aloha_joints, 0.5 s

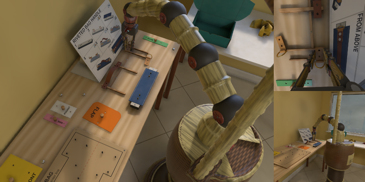R joints 15 67 1 58 0 53 51, 794 -209 31, 0 0 -100, 92 39 0, 29. Torso joints 266. Base. Camera -32 624 1172, 38 -45 -81, -69 -72 7
[0.270, 1.169, 0.025, 1.019, 0.007, 0.924, 0.891, 0.22, 0.266, 0.000, 0.000, 0.000]

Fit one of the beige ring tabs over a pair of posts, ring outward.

[0.259, 1.045, 0.055, 1.142, 0.003, 0.893, 0.735, 0.14, 0.266, 0.000, 0.000, 0.000]
